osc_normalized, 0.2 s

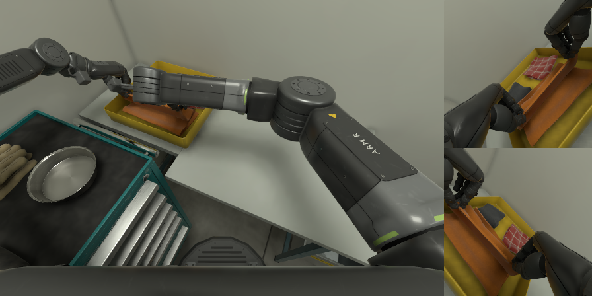R 531 151 96, 14 -2 -99, 98 -13 14, 0, tips 12 40 124, 18 48 125, 3 48 126, -13 47 122, -28 49 109. L 600 332 96, 11 -9 -99, -76 64 -14, 0, tips 17 -37 125, 18 -51 126, 4 -46 125, -12 -47 122, -27 -49 109. Base. Head 0 55. Camera 73 4 532, 56 0 -83, 0 -100 0

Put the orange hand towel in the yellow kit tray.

[0.033, -0.012, 0.096, 0.000, 0.000, 0.000, 1.00, 0.000, 0.000, 0.000, 0.000, 0.000, 0.000, 0.000, 0.000, 0.000, 0.000, 0.000, 0.000, 0.000, 0.000, 0.000, 0.058, -0.022, 0.093, 0.000, 0.000, 0.000, 1.00, 0.000, 0.000, 0.000, 0.000, 0.000, 0.000, 0.000, 0.000, 0.000, 0.000, 0.000, 0.000, 0.000, 0.000, 0.000, 0.000, 0.000, 0.000, 0.000, 0.000]
